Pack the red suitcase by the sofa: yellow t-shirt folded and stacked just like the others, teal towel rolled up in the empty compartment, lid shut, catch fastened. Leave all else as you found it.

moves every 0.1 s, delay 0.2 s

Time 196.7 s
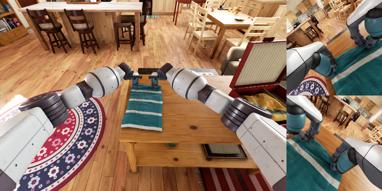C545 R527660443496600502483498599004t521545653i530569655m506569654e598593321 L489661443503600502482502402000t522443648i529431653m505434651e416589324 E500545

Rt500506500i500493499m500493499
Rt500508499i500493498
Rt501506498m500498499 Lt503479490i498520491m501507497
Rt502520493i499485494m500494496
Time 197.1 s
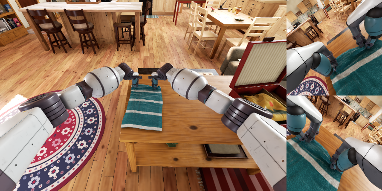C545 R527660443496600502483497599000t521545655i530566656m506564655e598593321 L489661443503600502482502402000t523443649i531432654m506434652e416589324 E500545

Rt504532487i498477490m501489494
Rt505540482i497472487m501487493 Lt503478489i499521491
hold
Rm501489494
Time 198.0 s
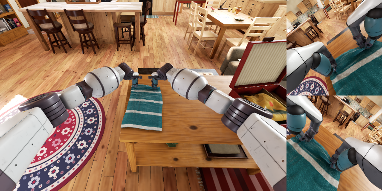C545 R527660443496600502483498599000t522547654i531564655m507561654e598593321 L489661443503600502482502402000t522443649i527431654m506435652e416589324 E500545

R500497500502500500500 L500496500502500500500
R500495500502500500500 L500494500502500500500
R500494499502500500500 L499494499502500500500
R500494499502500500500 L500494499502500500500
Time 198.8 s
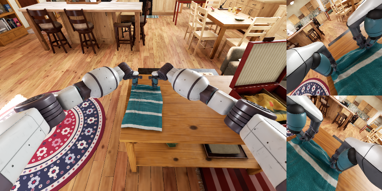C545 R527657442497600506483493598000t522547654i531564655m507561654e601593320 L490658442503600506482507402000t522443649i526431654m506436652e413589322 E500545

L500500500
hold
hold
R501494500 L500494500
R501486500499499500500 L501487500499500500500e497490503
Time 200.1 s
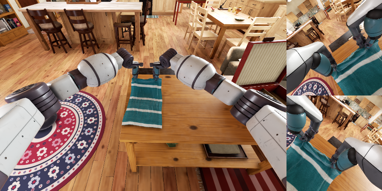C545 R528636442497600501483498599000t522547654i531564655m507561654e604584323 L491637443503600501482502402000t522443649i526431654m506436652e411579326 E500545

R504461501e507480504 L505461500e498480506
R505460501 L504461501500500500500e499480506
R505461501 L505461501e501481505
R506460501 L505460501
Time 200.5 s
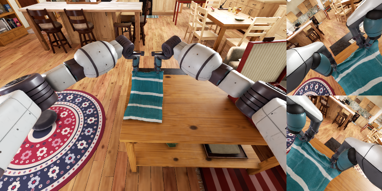C545 R530618443497600500483499599000t523547654i531564655m507561654e607575325 L493619443503600500482501402000t522443649i526431654m506436652e411570329 E500545

R506460501 L506460501
R506461502 L506461501
R506461502 L507461502
R506460502 L507460502e506478506
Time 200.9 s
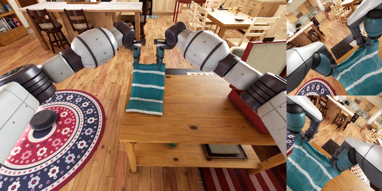C545 R533602443497600500483499599000t523547654i531564655m507561654e608568327 L495603443503600500482501402000t522443649i526431654m506436652e412563331 E500545

R507461502501500500500 L507461502501500500500e506478506
R507461503502500500500 L507460502502500500500e505479505
R508461503503500500500 L508461503503500500500e507482505
R509461504503500500500 L509462504503500500500e508482505
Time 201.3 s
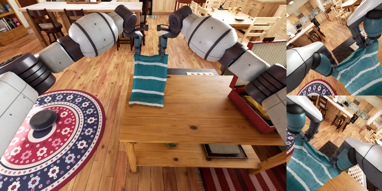C545 R535586444497600501483498599000t523547654i531564655m507561654e609561328 L498587444503600501482502402000t522443649i526431654m506436652e414554333 E500545

R510462506503500500500 L510462506503500500500e510481505
R510462507503500500500 L510463507503500500500e512481505
R510463509504500500500 L509462509504500500500e512481504
R508463510504500500500 L508463510505500500500e512481504
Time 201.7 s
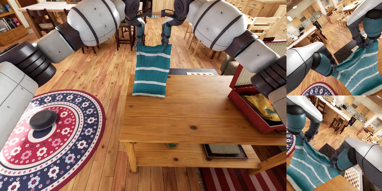C545 R539571446497600506483494598000t522547654i531564655m507561654e610554329 L501572446504600505482506402000t522443649i526431654m506436652e418547335 E500545

R506469511504500500500 L506468512505500500500e511483504
R504474513505500500500 L504475513504500500500
R503484512504500500500 L502483512504500500500i503522491
R501488509503500500500 L502489509
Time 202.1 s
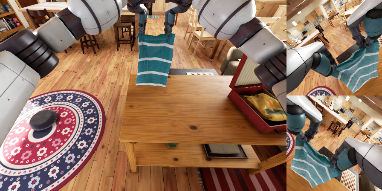C545 R542558451496599511483488598000t522548654i531564655m507561654e608548330 L504559451504599511482512402000t521443649i526431654m506437652e423540337 E500545

R501494505 L500494505
Lt503479490m500504498
hold
hold
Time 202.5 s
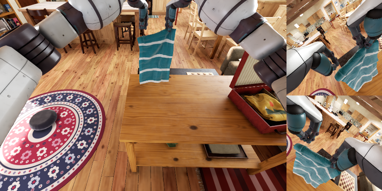C545 R542555453496599514483486598000t522548654i531564655m507561654e607546330 L505556453503599514482514403000t522439648i536435653m506439651e425538337 E500545

hold
hold
Li493517492
Lt503483492i493516493
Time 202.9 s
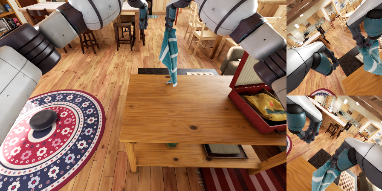C545 R542555453496599514483486597000t522548654i531564655m507561654e607546330 L505556453504599514482514403000t522438648i536436653m506439651e425538337 E500545

Lt502490495i496512495m500502500
Lt502497498i500510496m500499501
Lt501504500i501506498m499497502
Lt500511502i499500500m499495503
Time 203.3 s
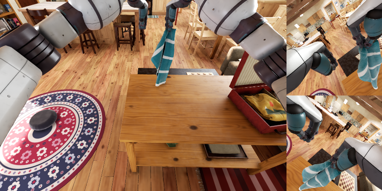C545 R542555453496599514483486597000t522548654i531564655m507561654e607546330 L505556453504599514482514403000t520439648i532433654m505438652e425538337 E500545

Lt499512503i500499501m499494503
Li500498501m499494503
Li500499501
Lt500508502i500502501m500501501
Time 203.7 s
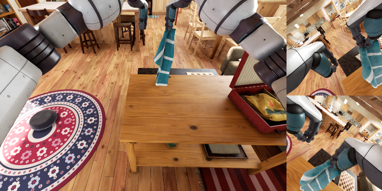C545 R542555453496599514483486597000t522548654i531564655m507561654e607546330 L505556453504599514482514403000t520449650i532432655m504433654e425538337 E500545

Lt501504501i499503500
Lt501503501m501502500
Lt501500501i499502499
hold
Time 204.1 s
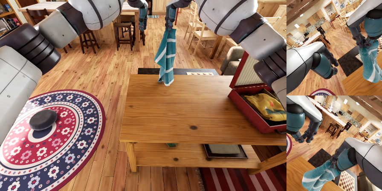C545 R542555453496599514483486597000t522548654i531564655m507561654e607546330 L505556453504599514482514403001t520455652i531434656m504434655e425538337 E500545

Lt501499501m500501500
Lt501498501i499501500
Lt501497501
Lt501496500i499501499m501501499
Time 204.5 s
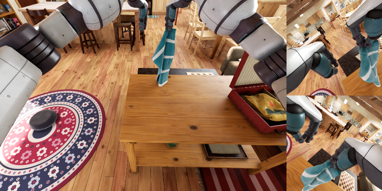C545 R542555453496599514483486597000t522548654i531564655m507561654e607546330 L505556453504599514482514403000t521454653i531435655m505435655e425538337 E500545

Lt500496500i500502499m501501499
Lt502486495i499510496m501505497
Lt503474489i499518492m501509496
Lt504470486i499522490m501510495
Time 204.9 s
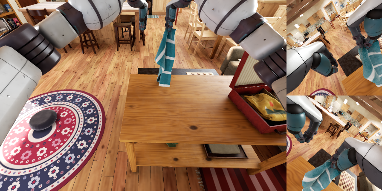C545 R542555453496599514483486597000t522548654i531564655m507561654e607546330 L505556453504599514482514403000t521450653i530436655m506437654e425538337 E500545

Lt503479490i500516492m500506497
Lt502487494i500511495m500502499
Lt501495497i500506498m500499500
Lt500502500i499500500m500497501
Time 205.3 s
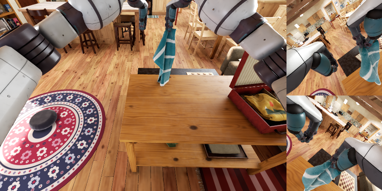C545 R542555453496599514483486597000t522548654i531564655m507561654e607546330 L505556453504599514482514403000t521447651i532437654m506440653e425538337 E500545

Lt500503500i500499500
hold
Lm500499501
Lt501493498i499505499m500502500
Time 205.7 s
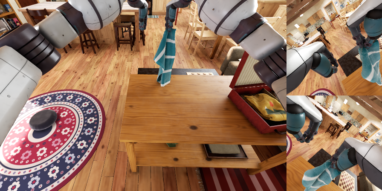C545 R542555453496599514483486597000t522548654i531564655m507561654e607546330 L505556453504599514482514403000t520451652i531436654m506437653e425538337 E500545

Lt502481492i499513494m500506497
Lt504470486i498521490m501510494
Lt504476489i499516492m501507496
Lt503484493i499511495m501504498
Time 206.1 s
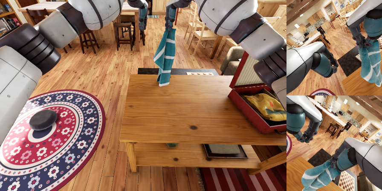C545 R542555453496599514483486597000t522548654i531564655m507561654e607546330 L505556453504599514482514403000t520447650i531438654m505439653e425538337 E500545

R500499498500499500500 L498501497501501500500t502492496i500504498m500498500
R501498496500497500500 L495502494501502500500t500516502i497483503m499485502
R501496493500495499500e507497497 L490504489502504499500t500536504i501465504m499471503
R501495491500493499500e508495497 L488504485503506499500t500537503i501467503m499467502
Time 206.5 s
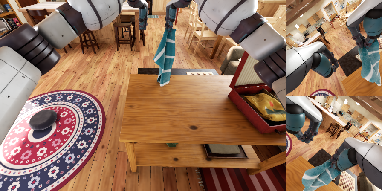C545 R542554453496599514481486597000t522548654i531564655m507561654e608547330 L504556452504599515481515403000t519446649i533437653m506434653e422539336 E500545

R501494488499491499500 L484506482503507498500t500528501i499476500m500478500
R502494487499490500500 L482507480503508498500i497488499m501488499
R502494486498489500500 L481509479503509498500t501505500i498494499
R502493486498489500500 L481511478504510499500t501501500i499498499
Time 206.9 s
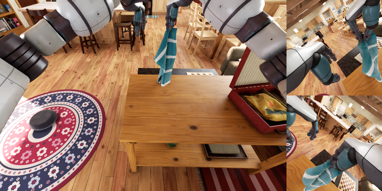C545 R543553449496599513472487595000t522548654i531564655m507561654e611546329 L499558447507598518474519405059t520483652i533403656m505403655e414543334 E500545

R502493486498488499500 L482510478504510498500i499500499
R502494485499488499500 L483511478504511498500t501499501
R502494484499487500500 L485511477504511498500e467514480
R503494484498487500500 L486511477504511498500t500499501
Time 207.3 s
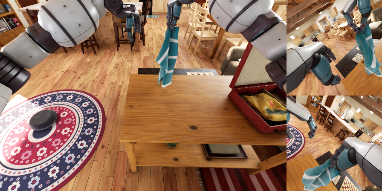C545 R544550443495599510457489590000t522548654i531564655m507561654e614546327 L492562439511597523462525411065t521485652i531400655m506400655e399550327 E500545

R503495484498486499500 L489512478504511498500t500498501i499501500
R502496484498486499500 L492513480504512498500t500499500
R501497485498486499500 L495514481504512497500i500501500
R502497486498487499500 L497513482504512495500
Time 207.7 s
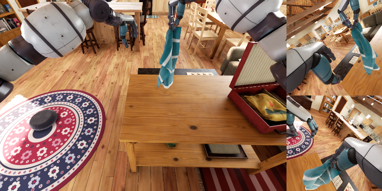C545 R545548436495600508439491579000t522548654i531564655m507561654e617547326 L487567429518594528448533421063t521484654i530400655m506400655e384558317 E500545

R502497486499488499500 L498514483503513494500
R502497485499488499500 L498514484503513495500
R501497485499488499500 L499514484503513495500
R501498486498487499500 L499513484503513494500
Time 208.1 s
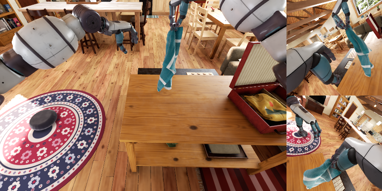C545 R545547430495600506426493567000t522548654i531564655m507561654e618547325 L487572422529591529438541433063t521484653i530401655m506400655e378565311 E500545

R501498487498487499500 L499515485503513494500
R501498487498487499500 L498515486503512495500
R501498486499488498500 L499516487503512495500
R501498486499488498500e501496500 L499515487503512494500e498520491
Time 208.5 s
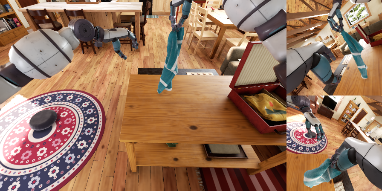C545 R546546424496600503415495553000t522548654i531563655m507561654e618547325 L487577415540587527431548447063t521484653i530401655m506400655e374572305 E500545

R501498487499488499500e500495500 L500516487503513494500e501521492
R501498487498487499500 L501515488503513495500
R501498487499487499500 L502516489503513495500
R501500487499488498500 L502518490503512495500
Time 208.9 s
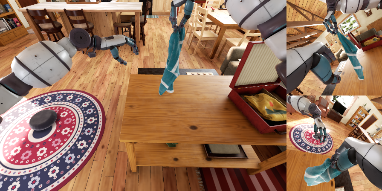C545 R546546420497600502408497540000t522548654i531563655m507561654e619546325 L487582411550583524427555460063t521484653i530401655m506400655e374578302 E500545

R501500489499489498500 L502517491503511495500
R501499490498490499500 L502513493502510496500
R500499492498492499500 L502510494502508497500
R501500494499495499500 L502507496501506498500
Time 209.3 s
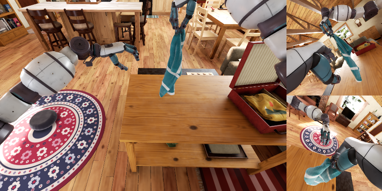C545 R547545414499600501403499523000t521548654i531563655m507562654e618546325 L488589406560578519426563476063t521484653i530401655m506400655e378590300 E500545

R500500497500497500500 L501504498
L500501499
L500501500500500500500
hold
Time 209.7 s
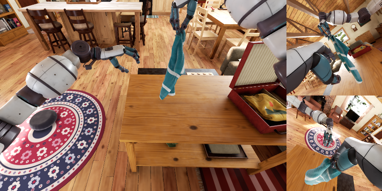C545 R547546412499600500402499518000t521549654i531563655m507562654e617546325 L489591405562577516426564480063t521484653i530401655m506400655e380592300 E500545

L500500500
hold
hold
hold
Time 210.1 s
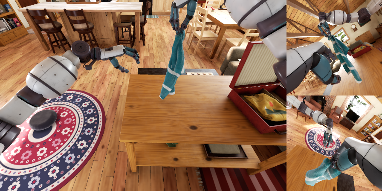C545 R547546413499600500402499518000t521549654i531563655m507562654e617546325 L489591405562577517426564480063t521484653i530401655m506400655e380593300 E500545

hold
hold
hold
hold
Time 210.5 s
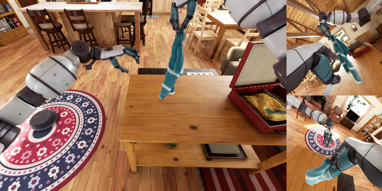C545 R547546413500600500402499518000t521549654i531563655m507562654e617546325 L489591405562577517426564480063t521484653i530401655m506400655e380593300 E500545

hold
hold
hold
hold
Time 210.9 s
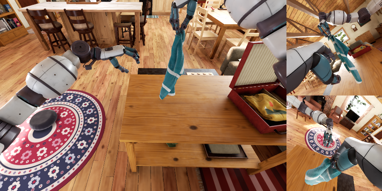C545 R547546413500600500402499518000t521549654i531563655m507562654e617546325 L489591405562577517426564480063t521484653i530401655m506400655e380593300 E500545

hold
hold
hold
hold
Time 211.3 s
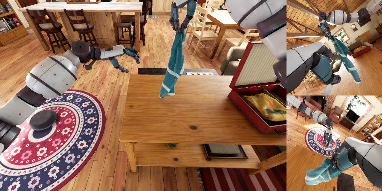C545 R547546413500600500402499518000t521549654i531563655m507562654e617546325 L489591405562577517426564480063t521484653i530401655m506400655e380593300 E500545

hold
hold
hold
hold
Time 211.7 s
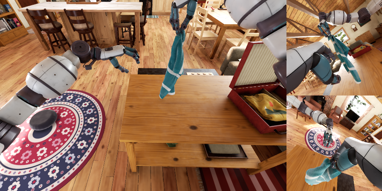C545 R547546413500600500402499518000t521549654i531563655m507562654e617546325 L489591405562577517426564480063t521484653i530401655m506400655e380593300 E500545

hold
hold
hold
hold
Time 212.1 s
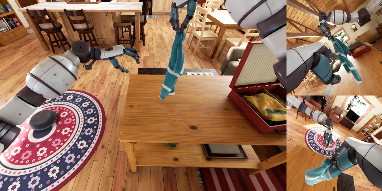C545 R547546413500600500402499518000t521549654i531563655m507562654e617546325 L489591405562577517426564480063t521484653i530401655m506400655e380593300 E500545

hold
hold
hold
hold
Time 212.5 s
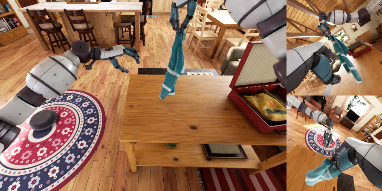C545 R547546413500600500402499518000t521549654i531563655m507562654e617546325 L489591405562577517426564480063t521484653i530401655m506400655e380593300 E500545

hold
hold
hold
hold
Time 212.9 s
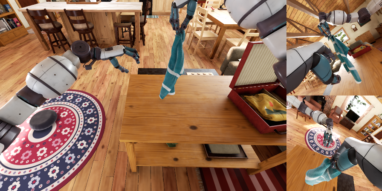C545 R547546413500600500402499518000t521549654i531563655m507562654e617546325 L489591405562577517426564480063t521484653i530401655m506400655e380593300 E500545

hold
hold
hold
hold
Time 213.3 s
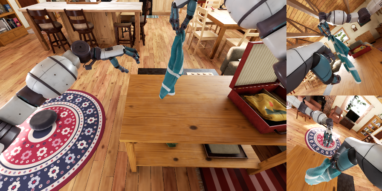C545 R547546413500600500402499518000t521549654i531563655m507562654e617546325 L489591405562577517426564480063t521484653i530401655m506400655e380593300 E500545

hold
hold
hold
hold
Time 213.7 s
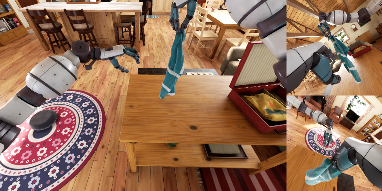C545 R547546413500600500402499518000t521549654i531563655m507562654e617546325 L489591405562577517426564480063t521484653i530401655m506400655e380593300 E500545

hold
hold
hold
hold
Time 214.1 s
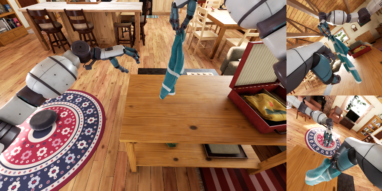C545 R547546413500600500402499518000t521549654i531563655m507562654e617546325 L489591405562577517426564480063t521484653i530401655m506400655e380593300 E500545

hold
hold
hold
hold
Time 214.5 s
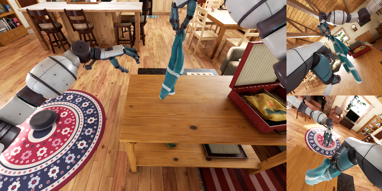C545 R547546413500600500402499518000t521549654i531563655m507562654e617546325 L489591405562577517426564480063t521484653i530401655m506400655e380593300 E500545

hold
L500498500498499499500t500498500i500502500m500502500
L500496500495497498500t500495500i500505500m500506500
L501494501491494497500t500492500i500509500m500509500
L501492501489492496500t500489500i500511500m500511500
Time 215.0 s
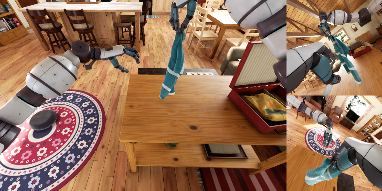C545 R547546413499600500402499518000t521549654i531563655m507562654e617546325 L489590405563576515427565477059t521482653i530403655m506402655e380592300 E500545

L502491500487491495500t500489500i500511500m500511500e490491498
L503491500486490494500t500490500i500511500m500511500e489489497
L505491501485489494500t500491500i500506500m500506500
L507491501485489494500t500497500i500505500m500505500
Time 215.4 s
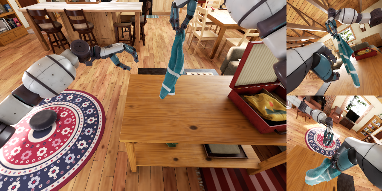C545 R547545412499600500402499518000t521549654i531563655m507562654e617546325 L490587405566575510435563457034t521470653i530416655m506416655e377589299 E500545

L507493500484489494500t500497500
L508494500484489494500t500499499i500503499m500503499
L509493501485489494500t501494498i500505498m500503498
L510495501485489495500t500498500i500499500m500500499
